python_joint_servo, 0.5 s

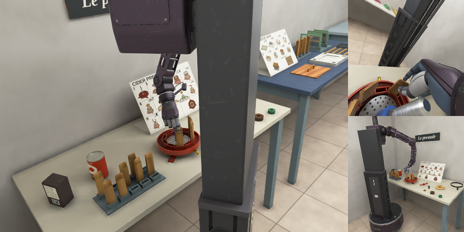R joints 29 64 -100 76 129 -46 -134, 150 -326 125, -17 -2 -98, -39 92 5, 8, tips 13 25 105, 12 55 106, 5 36 62, -8 34 55, -18 33 50. Torso joints 868. Base. Camera -186 537 670, 33 -82 -47, -94 -34 -8
arm.servo_j([0.507, 1.117, -1.752, 1.322, 2.248, -0.805, -2.335])
arm.gripper.move(0.008)
arm.move_thumb(0.013, 0.025, 0.105)
arm.move_index(0.012, 0.055, 0.106)
arm.move_middle(0.005, 0.036, 0.062)
arm.move_ring(-0.008, 0.034, 0.055)
arm.move_little(-0.018, 0.033, 0.050)
torso.move(0.868)
base.move(0.000, 0.000, 0.000)

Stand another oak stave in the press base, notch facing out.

arm.servo_j([0.568, 1.196, -1.773, 1.474, 2.150, -0.806, -2.235])
arm.gripper.move(0.009)
arm.move_thumb(0.013, 0.024, 0.105)
